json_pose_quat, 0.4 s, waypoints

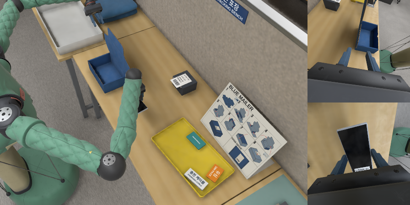R 691 -284 126, 0 0 -100, -99 -11 0, 71. L 738 326 238, 0 -79 -62, -100 -1 2, 44. Base. Camera 285 -1200 1421, 30 53 -79, 87 -49 1
{"right": {"position": [0.691, -0.284, 0.126], "rotation": [0.003, 0.744, -0.668, 0.000], "gripper": 0.071}, "left": {"position": [0.738, 0.326, 0.238], "rotation": [0.313, 0.642, -0.629, 0.307], "gripper": 0.044}, "base": [0.000, 0.000, 0.000]}

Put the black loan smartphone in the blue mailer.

{"right": {"position": [0.662, -0.134, 0.127], "rotation": [0.001, 0.719, -0.695, -0.003], "gripper": 0.059}, "left": {"position": [0.738, 0.326, 0.237], "rotation": [0.313, 0.643, -0.629, 0.306]}}
